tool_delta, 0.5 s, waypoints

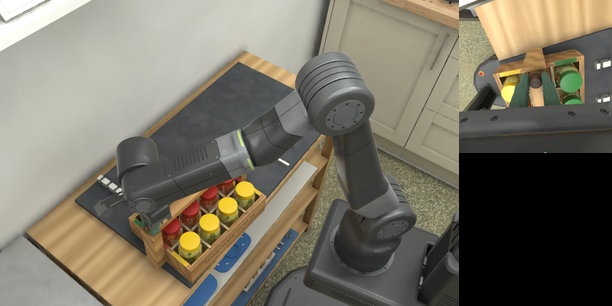R -149 880 527, 0 100 0, -66 0 75, 18. Base. Camera 1056, 2 77 64, 100 -3 0

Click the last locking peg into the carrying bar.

R499500501500500500514 B500500500
